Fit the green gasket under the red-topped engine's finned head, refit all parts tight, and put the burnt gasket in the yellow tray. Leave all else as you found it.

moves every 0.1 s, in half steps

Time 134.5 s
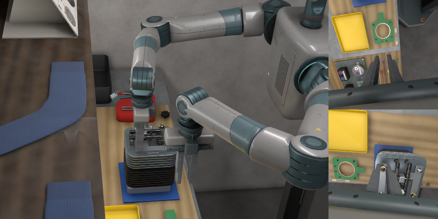C536 R497792604500600499483501599016e508728689 L530766537500600500599500515022e592693479

R504500503500344500500
R504500503500342500500
R504500503500342500500
R504500503500342500500
R504500503500342500500
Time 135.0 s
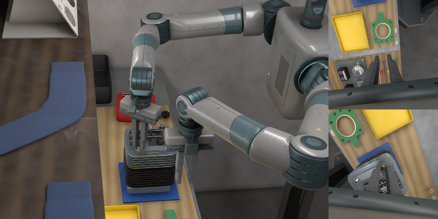C536 R497792604500600500406500535016e507725689 L530766537500600500599500515022e592693479

R504500503500342498500
R503500505500342498500
R503500505500344498500
R503500505500344500500
R503500505500344500500
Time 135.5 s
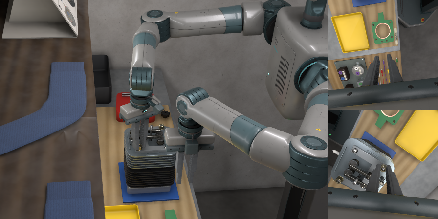C536 R497792604501600500423501437016e507722688 L530766537500600500599500515022e592693479

R501500504500342500500
R501500504500342500500
R501500504500342500500
R502500502500344500500
R502500502500344500500
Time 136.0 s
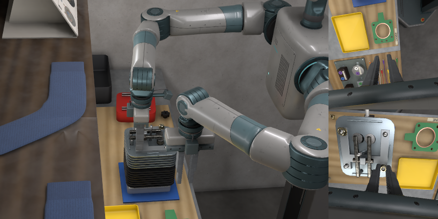C536 R497792604500600501516501401016e507720688 L530766537500600500599500515022e592693479

R502500502500344500500
R502500502500342500500
R502500502500348500500
R502500502500384500500
R502500502500430500500
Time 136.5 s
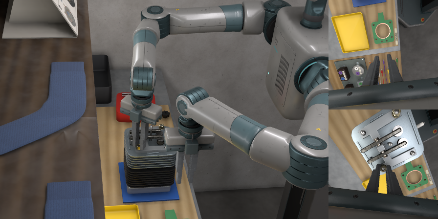C536 R497792604499600501592501460016e506718688 L530766537500600500599500515022e592693479

hold
hold
hold
hold
R502500502500546500510
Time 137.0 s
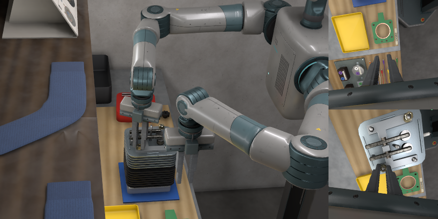C536 R497792604499600501596501473016e506718688 L530766537500600500599500515022e592693479

R502500502500592500509
R502500502500632500500
R502498502500648500500
R504498503500654500500
R504498503500656500500
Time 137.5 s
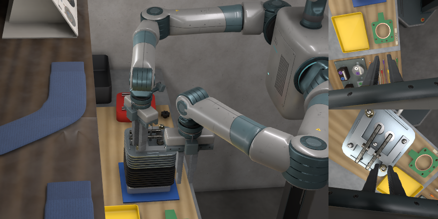C536 R497793604500600501551501414025e507719688 L530766537500600500599500515022e592693479

R504498503500656500500
R502498502500656500500
R502498502500656500500
R502498502500656500500
R502498502500656500500
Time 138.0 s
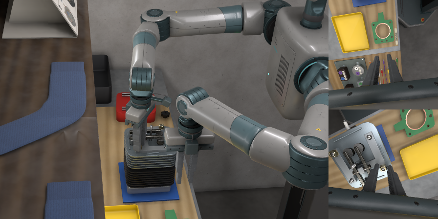C536 R497793604501600501451501413025e507721688 L530766537500600500599500515022e592693479

R504498503500656500500
R504498503500656500500
R502498502500656500500
R502498502500656500500
R502498502500656500500
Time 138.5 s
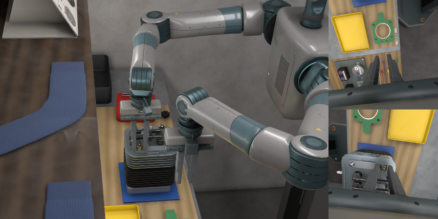C536 R497792604501600500400501498025e507724689 L530766537500600500599500515022e592693479

R502498502500654500500
R502498502500654500500
R502498502500656500500
R502498502500656500500
R501500504500656500500
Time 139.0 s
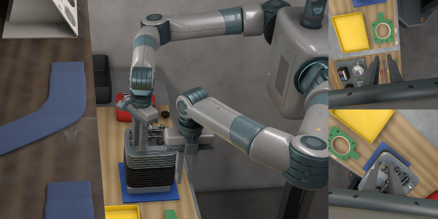C536 R497792604500600499447501585025e507727689 L530766537500600500599500515022e592693479

R501498504500656500500
R502498502500656500500
R502498502500656500500
R502498502502652500500
R504498503500618500500
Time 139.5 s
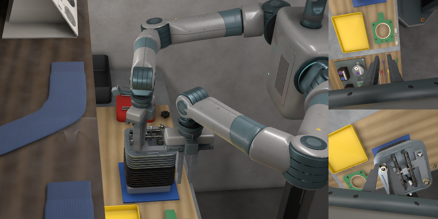C536 R497793604499600499546501589025e508730689 L530766537500600500599500515022e592693479

R504498503500570500475
R502498502500496500500
R502498502500428500500
R502498502500380500500
R502498502500356500500
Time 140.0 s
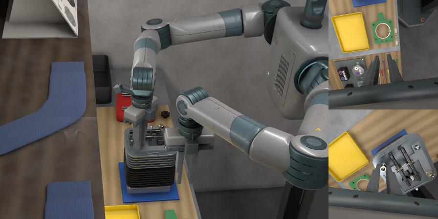C536 R497793604499600499546501589016e508730689 L530766537500600500599500515022e592693479

R502498502500348500500
R502498502500346500500
R502498502498344500500
R502498502498344500500
R502498502498344500500
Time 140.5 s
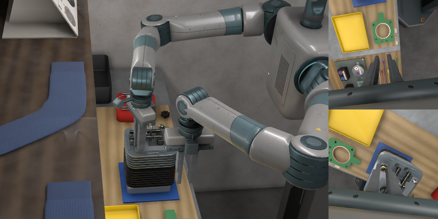C536 R497793604500600499448501585016e507727689 L530766537500600500599500515022e592693479

R502498502498344500500
R504498503498344500500
R504498503498344500500
R504498503498344500500
R504498503498344500500
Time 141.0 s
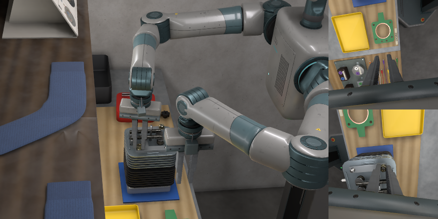C536 R497792604501600500400501498016e507724689 L530767537500600500599500515022e592693479

R504498503500344500500
R504498503500344500500
R504498503500344500500
R504498503500342500500
R504498503500342500500
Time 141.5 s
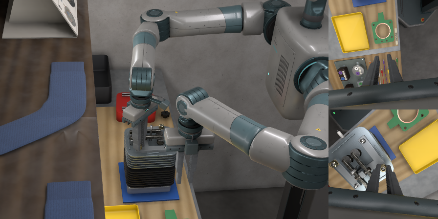C536 R497792604500600501451501413016e507721688 L530766537500600500599500515022e592693479

R504498503500344500500
R504498503500344500500
R504498503500344500500
R504498503500344500500
R504498503500344500500
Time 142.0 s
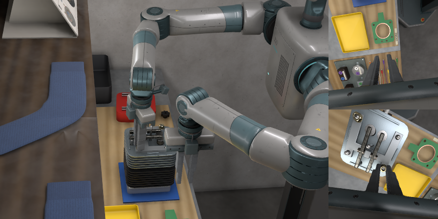C536 R497792604500600501551501414016e507719688 L530766537500600500599500515022e592693479

R502498502500344500500
R502498502500372500500
R502498502500416500500
hold
hold
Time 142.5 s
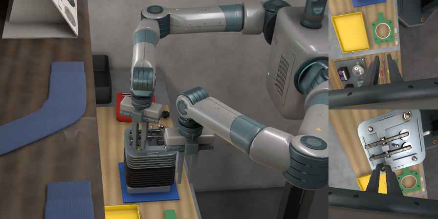C536 R497792604499600501596501473016e506718688 L530766537500600500599500515022e592693479

hold
hold
R501498504500508500510
R501498504500546500509
R503498505500592500500
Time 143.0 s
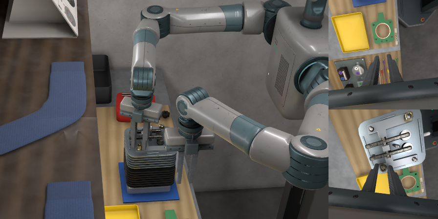C536 R497792604499600501596501473026e507718688 L530766537500600500599500515022e592693479

R504498503500628500500
R504498503500646500500
R502498502500652500500
R502498502500654500500
R502498502500656500500
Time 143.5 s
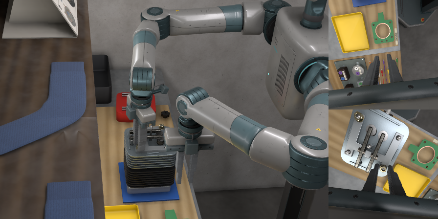C536 R497792604500600501534501406025e507720688 L530766537500600500599500515022e592693479

R504498503500656500500
R504498503500656500500
R504498503500656500500
R502498502500656500500
R502498502500656500500
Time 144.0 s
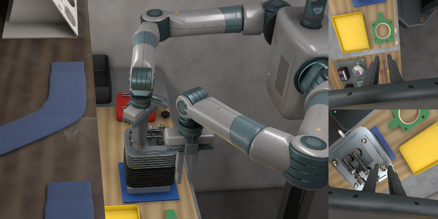C536 R497792604501600501436501423025e507722688 L530766537500600500599500515022e592693479

R502498502500656500500
R502498502500656500500
R502498502500656500500
R502498502500656500500
R502498502500656500500
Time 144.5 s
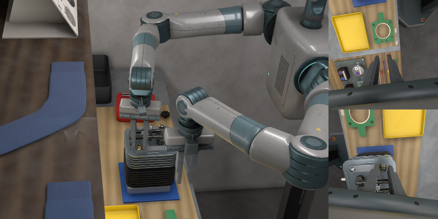C536 R497792604501600500401501517025e507724689 L530766537500600500599500515022e592693479

R502498502500656500500
R502498502500656500500
R502498502500656500500
R502498502502656500500
R502498502502656500500
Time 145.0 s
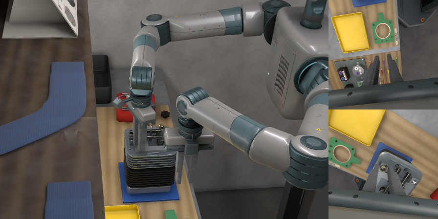C536 R497792604500600499465501593025e507727689 L530766537500600500599500515022e592693479

R504498503500654500500
R504498503500654500500
R501498504500652500500
R501498504500618500500
R502500502500570500475
